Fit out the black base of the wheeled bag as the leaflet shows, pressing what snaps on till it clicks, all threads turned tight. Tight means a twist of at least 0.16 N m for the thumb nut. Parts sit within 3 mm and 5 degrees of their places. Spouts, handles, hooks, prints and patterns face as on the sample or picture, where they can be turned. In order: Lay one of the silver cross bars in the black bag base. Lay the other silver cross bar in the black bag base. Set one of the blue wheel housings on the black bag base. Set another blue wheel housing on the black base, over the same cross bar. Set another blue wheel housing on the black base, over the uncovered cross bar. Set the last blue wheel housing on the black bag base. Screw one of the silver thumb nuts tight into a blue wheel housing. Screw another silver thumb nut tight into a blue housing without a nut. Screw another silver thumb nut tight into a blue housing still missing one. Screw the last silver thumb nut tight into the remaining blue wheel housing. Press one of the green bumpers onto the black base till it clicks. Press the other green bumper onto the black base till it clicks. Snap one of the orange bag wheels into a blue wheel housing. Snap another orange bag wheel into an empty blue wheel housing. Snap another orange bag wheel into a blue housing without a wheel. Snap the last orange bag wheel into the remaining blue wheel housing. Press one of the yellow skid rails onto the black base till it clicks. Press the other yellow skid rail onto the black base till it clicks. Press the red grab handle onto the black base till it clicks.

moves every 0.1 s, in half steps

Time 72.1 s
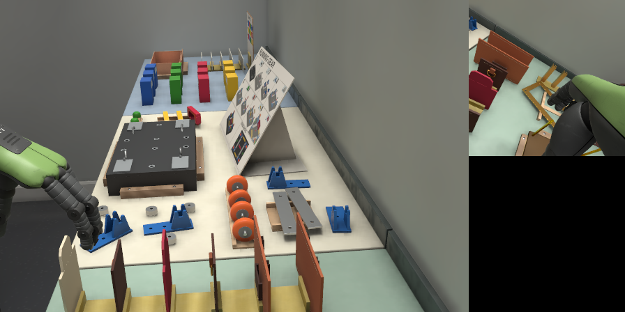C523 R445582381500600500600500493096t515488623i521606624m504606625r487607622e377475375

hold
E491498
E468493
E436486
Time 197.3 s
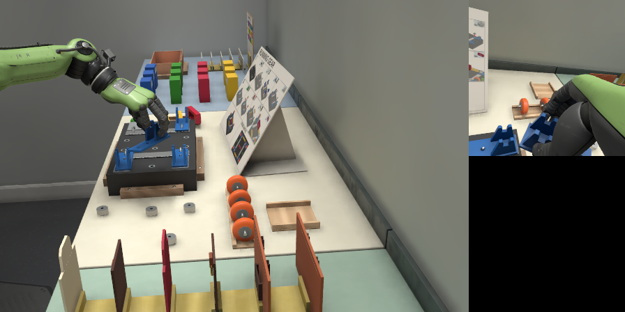C523 R455603526528594519585485450028t515525624i524569625m507568625r490543555e367552477

B452497574
R498498502 B452497576
B453497574
R500500500 B456497569
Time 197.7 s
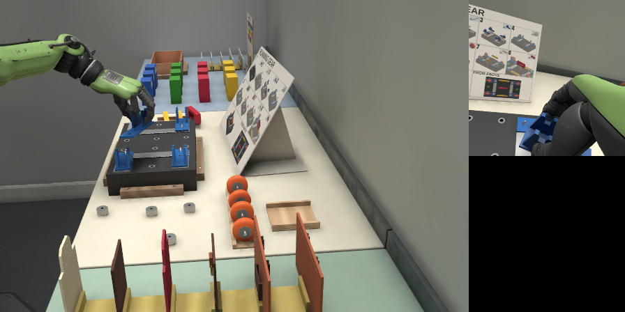C523 R442602548523594525594485471028t515525624i524569625m507568625r490543555e368552480

B460497562
B467498552
B475499539
R502500501 B482499527
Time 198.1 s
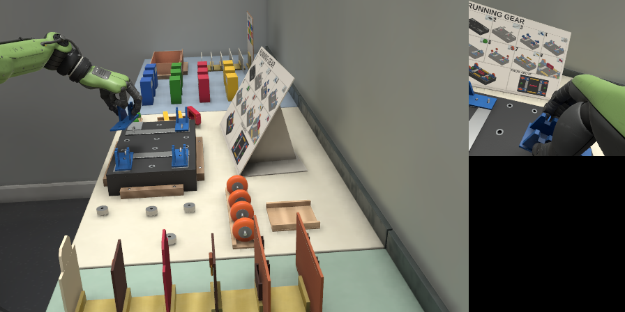C523 R432602560519594528598485484028t515525624i524569625m507568625r490543555e368552483

B491499515
R501502498 B497499508
B501499510
B501499514
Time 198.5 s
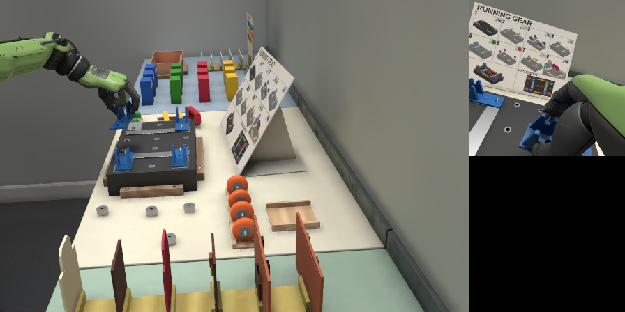C523 R431603563518594528598485488028t515525624i524569625m507568625r490543555e369551484

hold
hold
hold
hold
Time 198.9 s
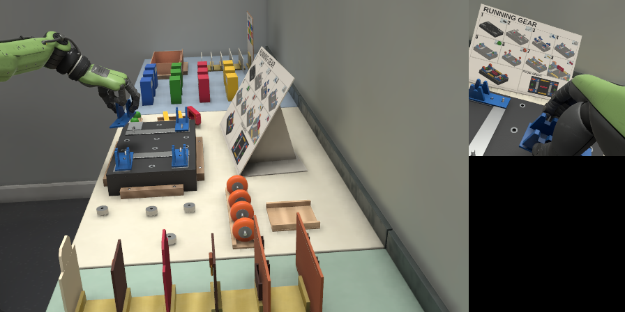C523 R431603565518594529598485489028t515525624i524569625m507568625r490543555e369551486

hold
hold
hold
hold
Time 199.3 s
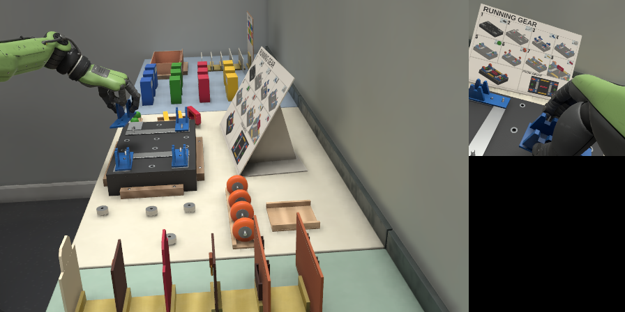C523 R431603565518594529598485489028t515525624i524569625m507568625r490543555e369551485

R503504509 B500500500
R508512524499500502500
R511520548499498504500
R511526570498494506500
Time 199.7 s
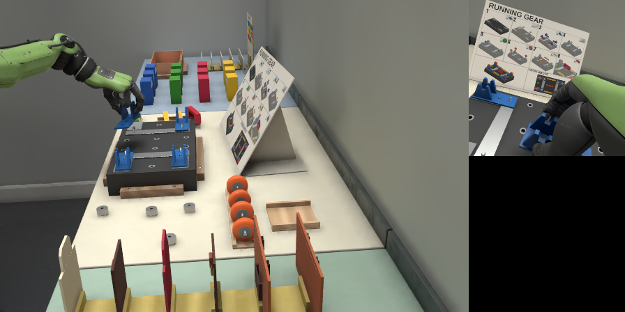C523 R432606572515595528599487490028t515525624i524569625m507568625r490543555e367557492

R506526585499492509500
R499524593499490509500
R490518594499486509500
R484512593500484507500
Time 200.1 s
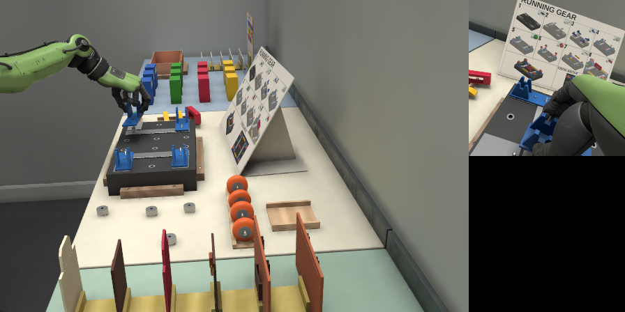C523 R432611589507596528600493497028t515525624i524569625m507568625r490543555e363567513

R482512589503486507500t500509498i500494498
R483516577503486507500
R488522547
R495524516501496503500
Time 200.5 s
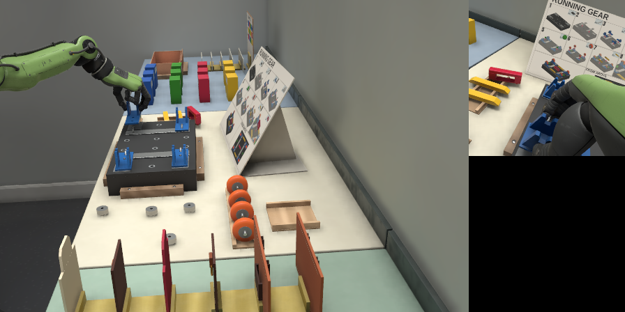C523 R428615605500596530600498507028t515525624i524568625m507568625r490543555e361569528

R497516501
hold
R500498500
hold
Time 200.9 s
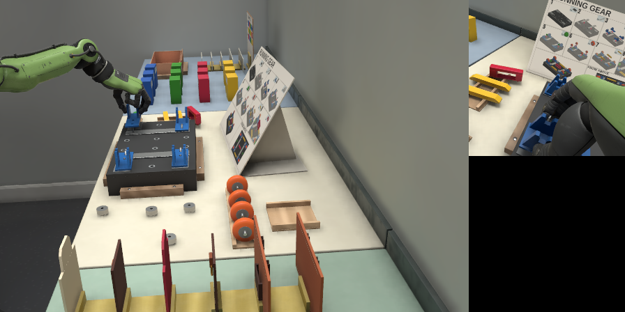C523 R428617605499595530600499507028t515525624i524568625m507568625r490543555e360569528

hold
R500500500
R501502498499500502500
R502502501496502502500
R502502501
